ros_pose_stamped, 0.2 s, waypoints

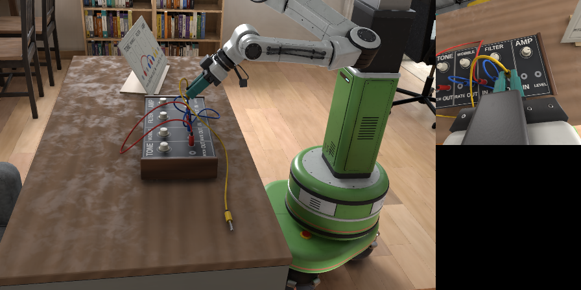R 569 223 126, 69 0 -73, 0 -100 0, 13. Base. Camera 667 1435 655, -13 -85 -50, -99 12 6
pose: {position: {x: 0.5690, y: 0.2225, z: 0.1261}, orientation: {x: 0.929, y: 0.000, z: 0.371, w: 0.002}}
gripper: {position: 0.0127}
base: {forward: 0.0000, left: 0.0000, turn_left: 0.000}

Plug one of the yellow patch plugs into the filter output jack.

pose: {position: {x: 0.5690, y: 0.2236, z: 0.1139}, orientation: {x: 0.929, y: 0.000, z: 0.371, w: 0.001}}
gripper: {position: 0.0000}
